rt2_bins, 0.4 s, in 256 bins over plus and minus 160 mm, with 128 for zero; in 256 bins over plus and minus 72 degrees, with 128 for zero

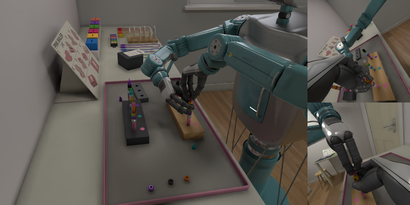R 434 78 120, -77 40 -50, 47 88 0, 7, tips 15 37 124, 24 58 124, 7 60 125. L 435 81 168, 0 0 -100, -44 90 0, 1, tips 16 -39 124, 24 -55 126, 6 -55 125. Base. Camera 686 693 547, -17 -83 -54, -98 18 3

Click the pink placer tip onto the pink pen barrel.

0 128 128 128 128 128 128 255 128 128 128 128 128 128 128 128 128 128 129 118 128 128 128 255 128 128 128 128 129 127 128 129 127 128 128 128
